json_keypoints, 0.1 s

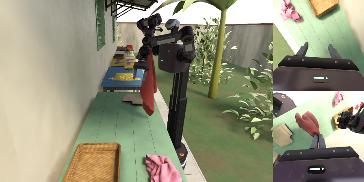R 361 29 1477, 29 24 -93, 70 60 38, 5. L 572 210 1266, 30 15 -94, 45 -89 0, 70. Base. Camera 1248 1240 1625, -51 -79 -35, -85 53 3
{"right": {"points": [326.4, -0.4, 1588.5, 352.0, 21.4, 1472.6, 369.6, 36.5, 1482.0]}, "left": {"points": [535.7, 191.9, 1379.2, 592.4, 170.0, 1266.3, 551.9, 250.7, 1266.5]}, "base": [0.0, 0.0, 0.000]}

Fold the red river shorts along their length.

{"right": {"points": [325.6, -1.2, 1603.9, 351.4, 20.9, 1488.2, 368.6, 35.6, 1497.4]}, "left": {"points": [536.0, 191.9, 1394.5, 592.7, 170.1, 1281.5, 552.2, 250.8, 1281.7]}}
